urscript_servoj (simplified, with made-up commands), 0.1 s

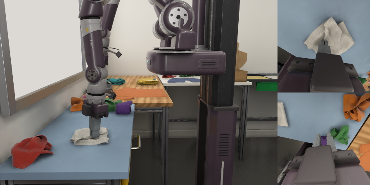R joints -6 11 42 109 12 12 -30, 384 -143 982, 12 6 -99, 42 -91 0, 22. L joints 0 37 52 95 -14 -9 58, 352 178 825, 9 -4 -100, 69 -72 9, 2. Torso joints 802. Base. Camera 183 993 1136, 0 -98 -19, -100 0 -1
right: servoj([-0.1121, 0.1953, 0.7256, 1.8946, 0.2174, 0.2055, -0.5301])
right: rq_move(196)
left: servoj([-0.0080, 0.6441, 0.9100, 1.6553, -0.2455, -0.1612, 1.0151])
left: rq_move(249)
set_torso([0.802])
set_base([0.000, 0.000, 0.0000])

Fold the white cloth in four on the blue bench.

left: servoj([-0.0078, 0.6438, 0.9085, 1.6572, -0.2473, -0.1605, 1.0167])
left: rq_move(184)
set_base([0.000, 0.000, -0.0002])
